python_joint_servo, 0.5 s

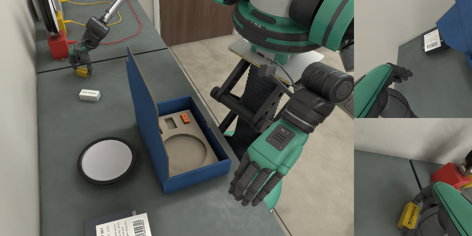R joints 78 73 -89 94 44 -73 97, 519 -483 23, 1 1 -100, 46 -89 0, 28, tips 15 17 124, 15 77 125, 6 43 71, -10 40 63, -21 39 57. L joints 32 50 -3 121 48 -97 25, 493 311 204, 0 0 -100, -100 0 0, 96, tips 15 12 123, 21 -106 124, 4 -106 125, -12 -107 122, -28 -104 102. Torso joints 240. Base. Camera 814 445 687, -45 -53 -72, -77 64 1
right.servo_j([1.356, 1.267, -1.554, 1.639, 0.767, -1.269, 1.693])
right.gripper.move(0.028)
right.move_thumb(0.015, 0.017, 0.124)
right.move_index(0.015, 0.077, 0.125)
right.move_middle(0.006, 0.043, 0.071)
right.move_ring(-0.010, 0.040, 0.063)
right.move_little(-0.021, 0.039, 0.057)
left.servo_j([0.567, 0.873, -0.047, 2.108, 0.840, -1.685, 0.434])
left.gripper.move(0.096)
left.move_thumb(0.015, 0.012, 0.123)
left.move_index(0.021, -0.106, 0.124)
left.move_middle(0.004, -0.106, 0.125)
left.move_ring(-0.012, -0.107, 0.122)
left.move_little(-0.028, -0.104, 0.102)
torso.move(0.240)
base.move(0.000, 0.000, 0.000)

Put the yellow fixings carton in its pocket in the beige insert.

right.servo_j([1.388, 1.294, -1.525, 1.695, 0.785, -1.327, 1.653])
right.gripper.move(0.012)
right.move_thumb(0.016, 0.033, 0.121)
right.move_index(0.016, 0.062, 0.122)
right.move_middle(0.006, 0.043, 0.066)
right.move_ring(-0.010, 0.040, 0.058)
right.move_little(-0.021, 0.040, 0.053)
left.servo_j([0.565, 0.874, -0.045, 2.109, 0.841, -1.685, 0.434])
